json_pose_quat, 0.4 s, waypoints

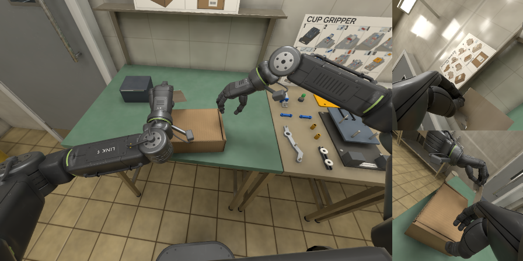R 507 -142 989, 1 7 -100, 21 97 7, 30, tips 13 18 104, 18 61 105, 3 61 105, -10 62 102, -23 64 92. L 550 46 1038, 88 -5 -48, -48 4 -88, 0, tips 13 -40 102, 17 -46 106, 4 -45 105, -9 -37 100, -23 -41 92. Base. Camera 131 -6 1359, 63 -5 -77, -7 -100 0
{"right": {"position": [0.507, -0.142, 0.989], "rotation": [0.003, 0.107, 0.994, 0.034], "gripper": 0.030, "thumb": [0.013, 0.018, 0.104], "index": [0.018, 0.061, 0.105], "middle": [0.003, 0.061, 0.105], "ring": [-0.010, 0.062, 0.102], "little": [-0.023, 0.064, 0.092]}, "left": {"position": [0.550, 0.046, 1.038], "rotation": [0.351, -0.588, 0.628, -0.370], "gripper": 0.000, "thumb": [0.013, -0.040, 0.102], "index": [0.017, -0.046, 0.106], "middle": [0.004, -0.045, 0.105], "ring": [-0.009, -0.037, 0.100], "little": [-0.023, -0.041, 0.092]}, "base": [0.000, 0.000, 0.000]}

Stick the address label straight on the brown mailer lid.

{"right": {"position": [0.507, -0.143, 0.989], "rotation": [0.003, 0.106, 0.994, 0.036], "little": [-0.023, 0.064, 0.091]}, "left": {"position": [0.512, -0.033, 1.028], "rotation": [0.354, -0.592, 0.621, -0.373], "thumb": [0.018, -0.070, 0.081], "index": [0.016, -0.018, 0.089], "middle": [0.005, -0.030, 0.096], "ring": [-0.009, -0.036, 0.099], "little": [-0.023, -0.042, 0.092]}}
